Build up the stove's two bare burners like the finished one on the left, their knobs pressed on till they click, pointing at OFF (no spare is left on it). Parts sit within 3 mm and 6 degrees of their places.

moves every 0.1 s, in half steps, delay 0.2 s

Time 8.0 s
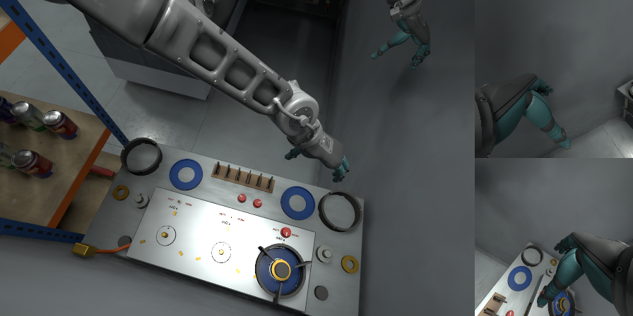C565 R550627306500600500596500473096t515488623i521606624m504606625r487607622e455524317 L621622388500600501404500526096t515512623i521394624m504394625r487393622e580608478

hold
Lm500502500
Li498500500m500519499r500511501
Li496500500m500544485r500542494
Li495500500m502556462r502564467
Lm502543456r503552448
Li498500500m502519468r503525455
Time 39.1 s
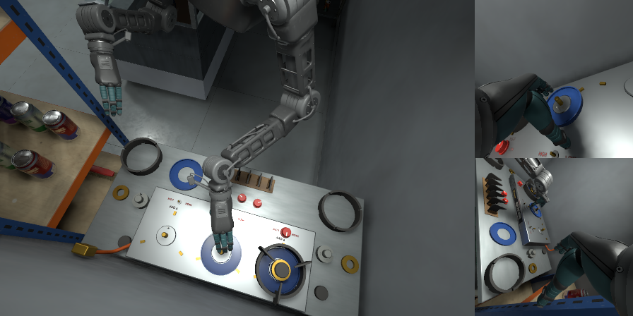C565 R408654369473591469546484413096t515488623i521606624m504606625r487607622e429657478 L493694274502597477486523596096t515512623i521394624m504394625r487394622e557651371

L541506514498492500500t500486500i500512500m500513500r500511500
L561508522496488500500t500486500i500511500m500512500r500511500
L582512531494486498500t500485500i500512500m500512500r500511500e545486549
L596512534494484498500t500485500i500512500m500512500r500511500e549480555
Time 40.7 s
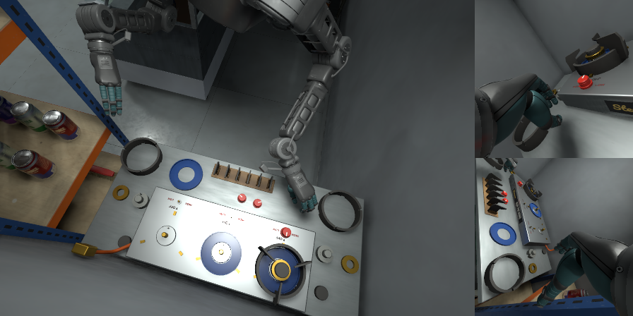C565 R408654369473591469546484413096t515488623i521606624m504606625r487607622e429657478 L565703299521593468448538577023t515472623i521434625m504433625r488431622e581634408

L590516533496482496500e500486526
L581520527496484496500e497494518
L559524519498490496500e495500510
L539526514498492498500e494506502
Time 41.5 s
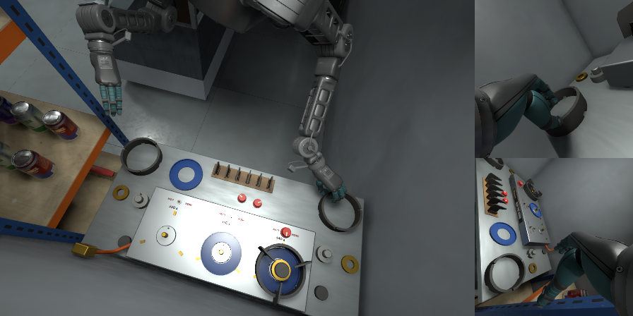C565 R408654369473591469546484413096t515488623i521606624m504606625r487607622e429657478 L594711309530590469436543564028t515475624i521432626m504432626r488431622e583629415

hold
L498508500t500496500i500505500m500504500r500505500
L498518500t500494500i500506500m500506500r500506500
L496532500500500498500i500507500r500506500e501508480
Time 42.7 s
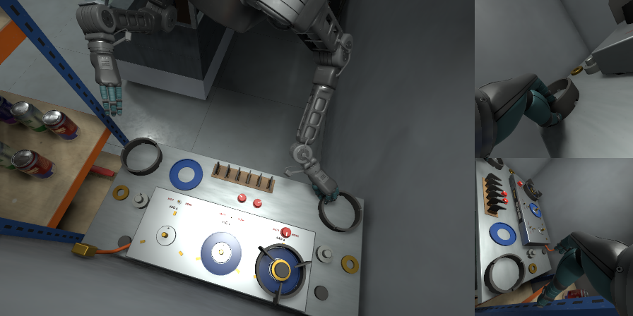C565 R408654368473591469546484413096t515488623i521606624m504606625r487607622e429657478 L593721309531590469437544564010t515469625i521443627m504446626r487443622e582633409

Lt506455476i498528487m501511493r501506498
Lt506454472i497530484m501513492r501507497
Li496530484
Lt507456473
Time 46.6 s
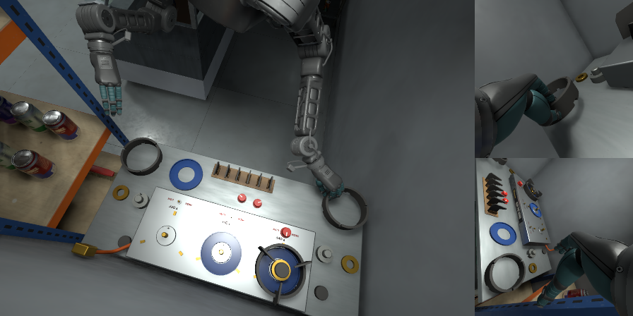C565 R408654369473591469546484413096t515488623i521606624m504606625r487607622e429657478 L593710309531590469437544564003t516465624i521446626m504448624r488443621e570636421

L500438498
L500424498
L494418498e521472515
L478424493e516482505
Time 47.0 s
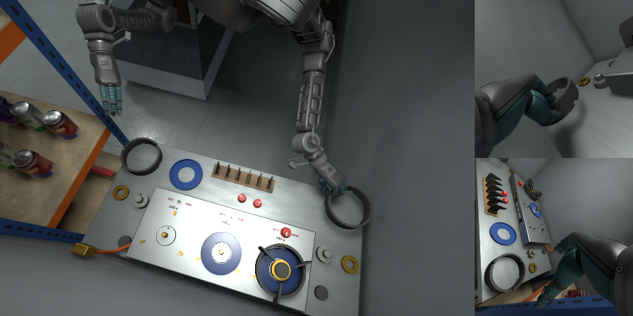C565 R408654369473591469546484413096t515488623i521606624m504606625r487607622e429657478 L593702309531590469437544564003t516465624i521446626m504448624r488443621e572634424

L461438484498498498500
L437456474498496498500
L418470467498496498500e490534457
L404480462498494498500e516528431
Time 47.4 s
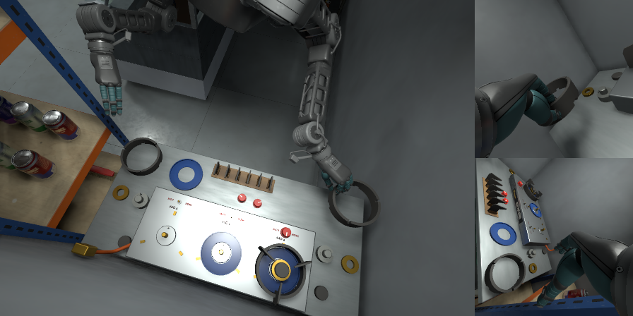C565 R408654369473591469546484413096t515488623i521606624m504606625r487607622e429657478 L588686308531590469436544564003t516465624i521446626m504448624r488444621e575630425

L402484460498494498500e529524410
L400484460498494498500e511530407
L398486462498494498500e475546416
L398488462500494498500e448554427
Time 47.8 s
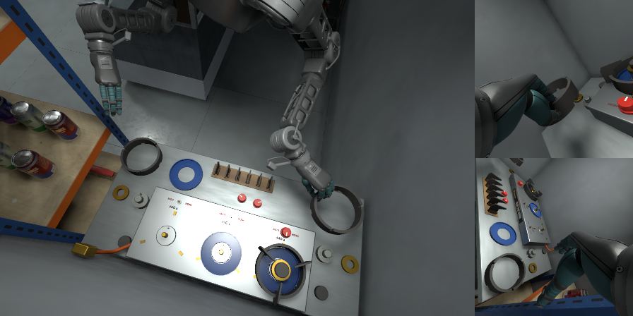C565 R408654369473591469546485413096t515488623i521606624m504606625r487607622e429657478 L569682300532590471434544561003t516465624i521446626m504448624r488444621e576637411

L398486462500496498500e436552430
L400484460498496498500e430546430
L400484460498494500500e424540429
L398486462500494500500e420532429
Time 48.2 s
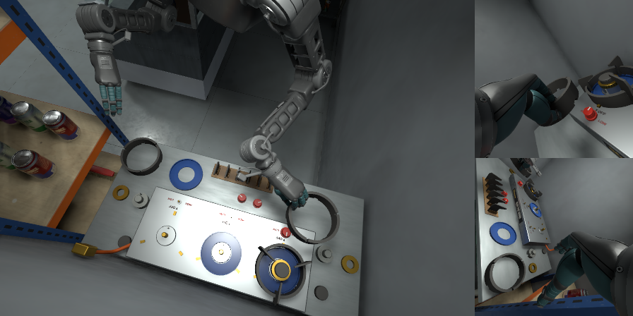C565 R408654369473591469546485413096t515488623i521606624m504606625r487607622e429657478 L547680292534590472431543558003t516465624i521446626m504448624r488444621e567647394

L398486462500496498500e418524431
L398486462498496498500e414518435
L400486462498494498500e412510437
L398486460498494500500e410502437
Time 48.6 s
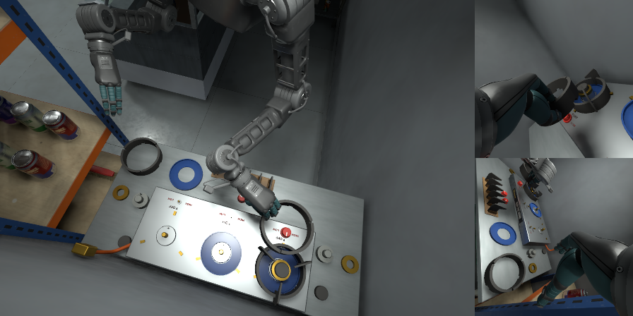C565 R408654369473591469546485413096t515488623i521606624m504606625r487607622e429657478 L525677284534590474429543555003t516465624i521446626m504448624r488443621e550655379

L398484460498494500500
L400484462500496498500
L400486462500496498500
L408494465498496500500
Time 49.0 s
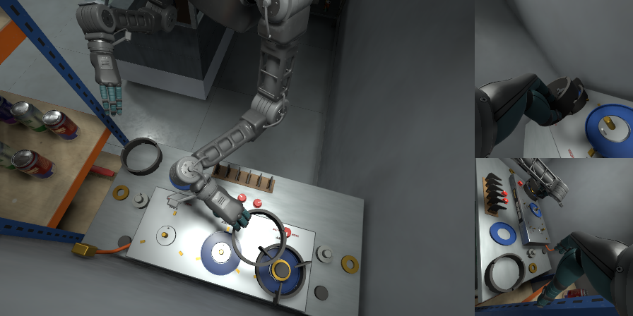C565 R408654369473591469546485413096t515488623i521606624m504606625r487607622e429657478 L503675275535590475426543552003t516465624i521446626m504448624r488443621e530655366

L420504469498496500500
L441524479498496498500
L463542486
L482558493
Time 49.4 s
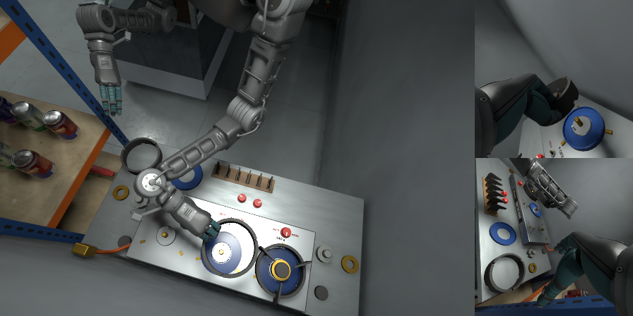C565 R408654369473591469546484413096t515488623i521606624m504606625r487607622e429657478 L483675268535591477424542549003t516465624i521446626m504448624r488443621e511650356

L494568498
L500566500
L500554500
L500536500
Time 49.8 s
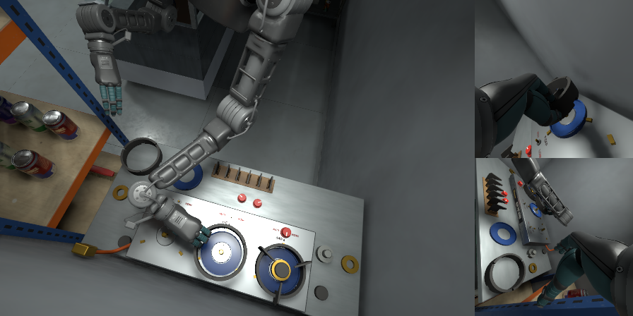C565 R408654369473591469546484413096t515488623i521606624m504606625r487607622e429657478 L478687266536590477424543548003t516465624i521446626m504448624r488444621e505648355

L500520500
L498506498
hold
hold
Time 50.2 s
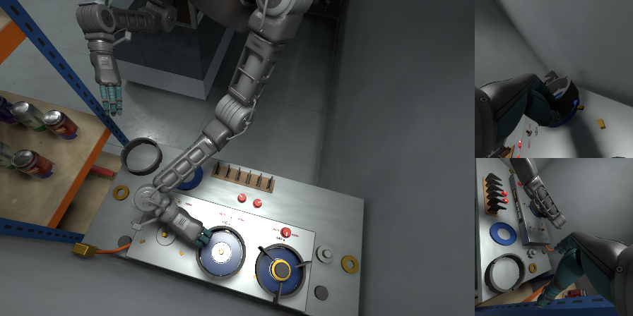C565 R408654369473591469546484413096t515488623i521606624m504606625r487607622e429657478 L478697266536591477424542549003t516465624i521446626m504448624r488444621e504648355

L500496500
hold
hold
L500498500498500496500
L498502500496500494500
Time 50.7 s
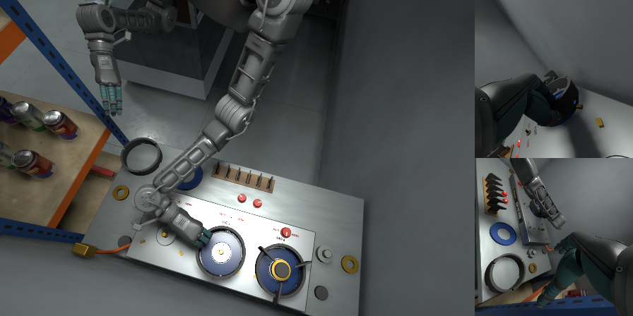C565 R408654369473591469546484413096t515488623i521606624m504606625r487607622e429657478 L478697266536591477423542549003t516465624i521446626m504448624r488444621e504648354

L498504502496500492500
L498506502
L498506500
L500504498
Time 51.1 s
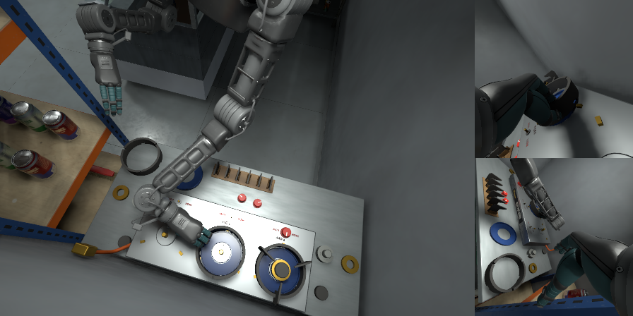C565 R408654369473591469546484413096t515488623i521606624m504606625r487607622e429657478 L478698267538590476425545548003t516465624i521446626m504448624r488443621e503647354

L502502498
L504502498500500500500
L504502498502500502500
L500504498502500502500
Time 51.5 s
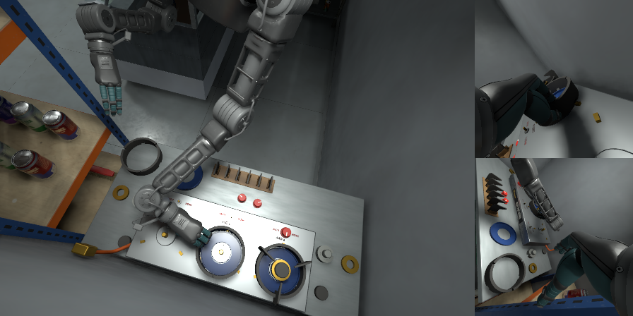C565 R408654369473591469546484413096t515488623i521606624m504606625r487607622e429657478 L478700267538589476425545548003t516465624i521446626m504448624r488444621e502647354

L500504500
L500504502498500500500
L500504502
hold
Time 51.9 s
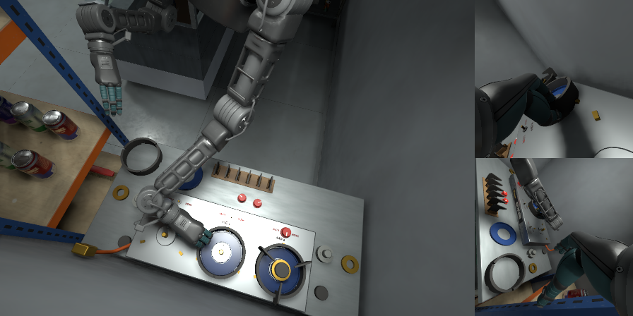C565 R408654369473591469546484413096t515488623i521606624m504606625r487607622e429657478 L478702267535591478423542549003t516465624i521446626m504448624r488443621e503647354

L500500500500500498500
hold
hold
L500506502500500500500t503476490i498516493m500506496r500503499
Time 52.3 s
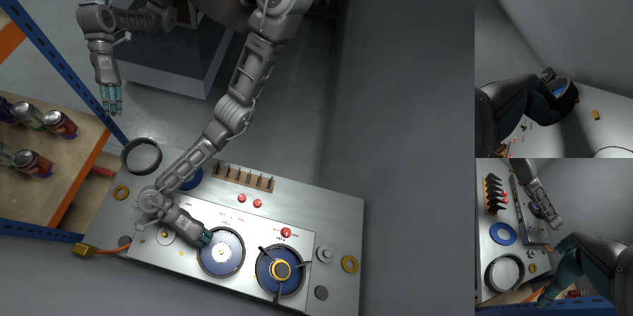C565 R408654369473591469546484413096t515488623i521606624m504606625r487607622e429657478 L478702267535591477423541549003t516465624i521446626m504448624r488443621e503647354

Lt500501500i500501500m500501500r500501500
Lt500502500i501498500m500498500r500498500
Lt500504500i501496500m500496500r500496500
Lt500506500i501490500m500491500r500491500
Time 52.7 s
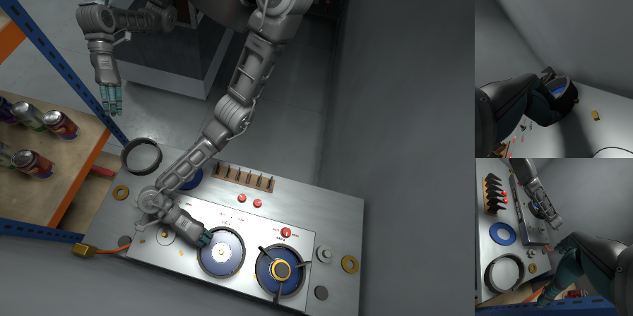C565 R408654368473591469546484413096t515488623i521606624m504606625r487607622e429657478 L478702266534591478423541549006t516467624i520445626m504447625r487443621e503648355

L500500502t499506500i500491499m500490500r500492500
L500488500t499502500i501494499m500494500r500496500
L500474498t499498500i500500499m500498500r500501500
L500454498i500501500
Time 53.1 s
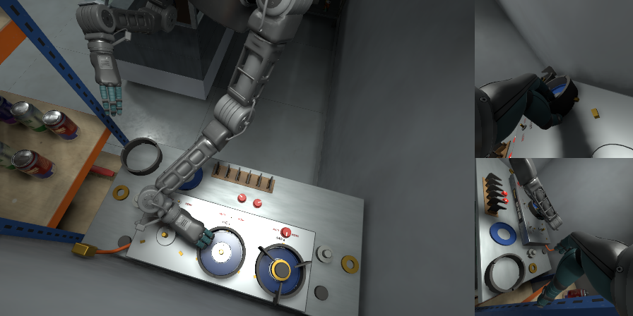C565 R408654369473591469546484413096t515488623i521606624m504606625r487607622e429657478 L478702267534591478423541549021t516472624i521436626m504437625r488435621e503648355

L500440500m500500501
L502440500
L502452500e512502497
L500474500
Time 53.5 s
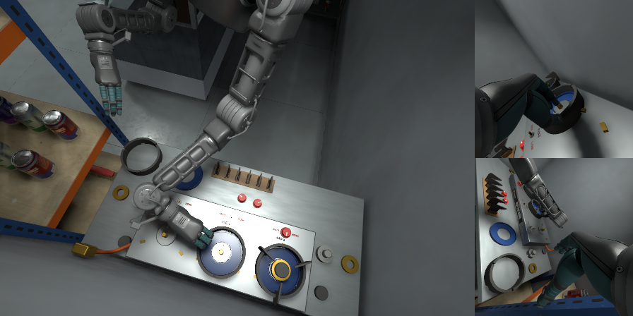C565 R408654369473591469546484413096t515488623i521606624m504606625r487607622e429657478 L478692267534591477423541549019t515470624i521436625m504437625r488436621e505648356

hold
hold
hold
hold
Lt500504502i500494502m500498501r500501500
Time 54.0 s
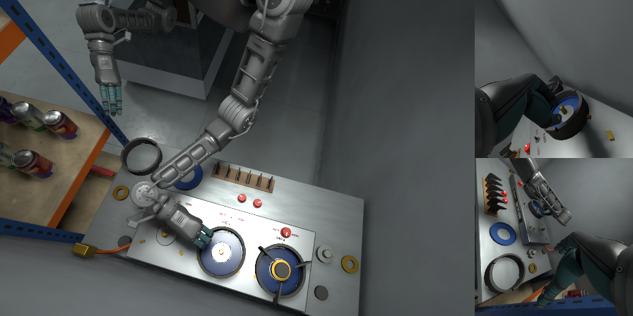C565 R408654369473591469546484413096t515488623i521606624m504606625r487607622e429657478 L478687267535591478423541549018t515470624i521436625m504436625r488436621e506649355

Lt499517503i501480503m500487502r501511493
Lt500531501i502468501m501472502r502524473
Lt500536498i502468498m502466500r502522457
Lt501527496i502477496m502470498r502512458
Lr501502474
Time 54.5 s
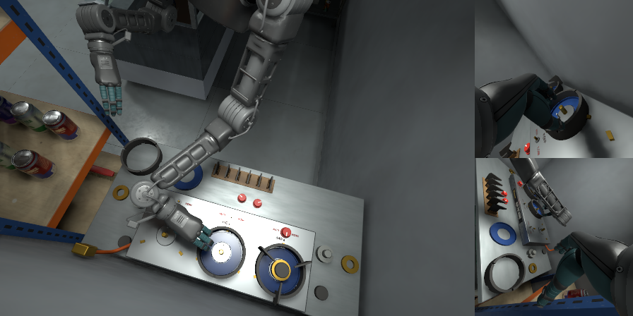C565 R408654369473591469546484413096t515488623i521606624m504606625r487607622e429657478 L478687267535591477423541549062t515491627i522411628m505418628r489455604e506649355

hold
Lr500500495
Lr500499496
hold
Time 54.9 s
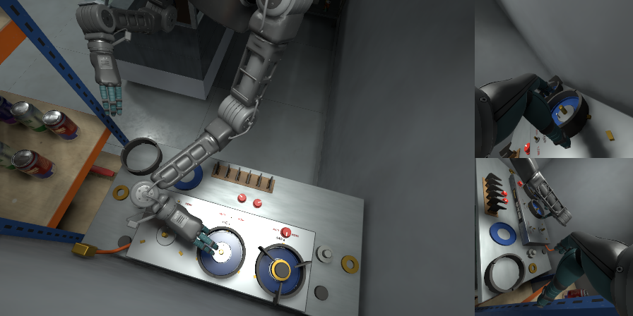C565 R408654369473591469546484413096t515488623i521606624m504606625r487607622e429657478 L478687267535591477423541549096t515511623i524396625m506394626r490461570e506649355

L504498500500502500500t500486502i500508501m500508500
L514498499502506502500t500483502i500512501m500511500
L532498498504512504500t500484501i500510500m500511500
L558496495506520506500t500489500m500511500
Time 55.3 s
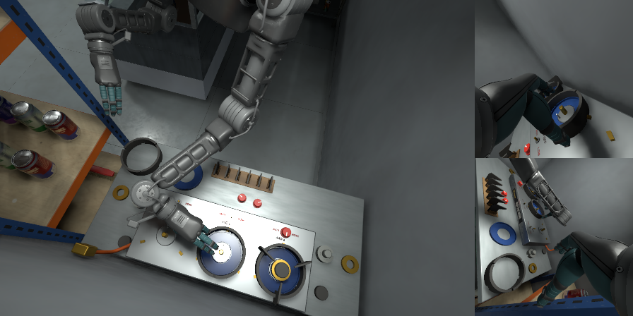C565 R408654369473591469546484413096t515488623i521606624m504606625r487607622e429657478 L479687267534591477423541550091t515505624i524401626m506398626r490460566e507649355

L582492495506528508500t499489500i500505499m500511500e607524526
L601490494507536510500t499493500i500510500m500512500e637518528
L611490492511542511500t500494500i500511500m500512500e642506532
L613488491512542509500i500510500m500505500e638492534
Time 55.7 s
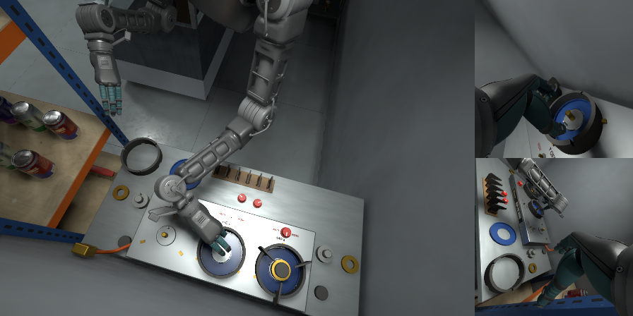C565 R408653369473591469546484413096t515488623i521606624m504606625r487607622e429657478 L492686266525594476431534564062t515489625i524411626m506413626r490460566e522653360

L613486491512542509500i500504500m500506500
L613488491514542509500t500497500i500504500
L613488491514542507500t500499499m500502499
L611488490514542507500t500490499i500507499m500505499r500499498
